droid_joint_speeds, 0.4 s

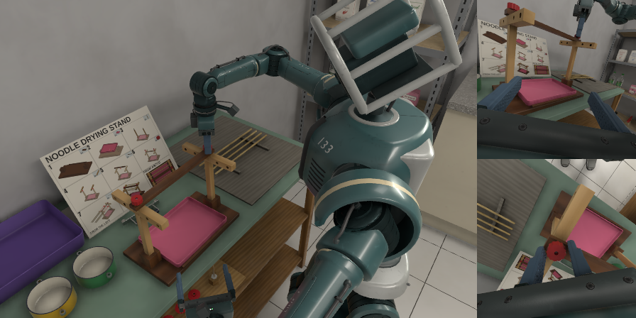R joints 94 49 -89 106 93 -93 -137, 446 -207 277, 1 0 -100, -25 97 0, 37. L joints 60 55 -124 93 49 61 3, 387 146 123, 38 -92 12, -92 -39 -3, 110. Torso joints 456. Base. Camera 194 700 932, 13 -79 -60, -99 -16 -1

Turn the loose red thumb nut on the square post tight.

[0.00, -0.01, -0.02, -0.01, -0.01, 0.01, 1.97, 1.00, -0.01, -0.01, 0.00, -0.01, 0.00, 0.01, 0.00, 0.00, 0.004, 0.000, 0.000, 0.000]
